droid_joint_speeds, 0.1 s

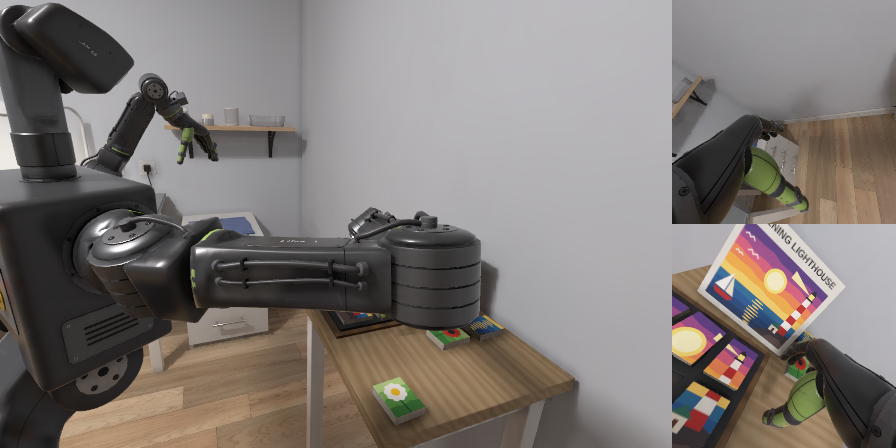R joints 109 69 -116 116 55 -74 87, 478 -363 56, 0 0 -100, 84 -54 0, 81, tips 15 -1 124, 24 95 126, 6 95 126, -10 40 65, -22 40 59. L joints 81 52 -26 99 65 -115 26, 476 349 306, 0 0 -100, -100 0 0, 96, tips 15 12 123, 21 -106 124, 4 -106 125, -13 -107 122, -28 -104 102. Torso joints 295. Base. Camera -131 -610 447, 78 55 -30, 59 -81 3

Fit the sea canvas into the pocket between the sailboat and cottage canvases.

[0.00, 0.28, 0.05, -0.20, 0.05, 0.21, -0.48, 0.16, 0.000, 0.000, 0.000, 0.000, 0.000, 0.000, 0.000, 0.000, 0.000, 0.000, 0.000, 0.000, 0.010, -0.011, 0.010, 0.00, 0.00, 0.00, -0.01, -0.01, 0.01, -0.01, 0.00, 0.000, 0.000, 0.000, 0.000, 0.000, 0.000, 0.000, 0.000, 0.000, 0.000, 0.000, 0.000, 0.000, 0.000, 0.000, 0.000, 0.000, 0.000, 0.00]
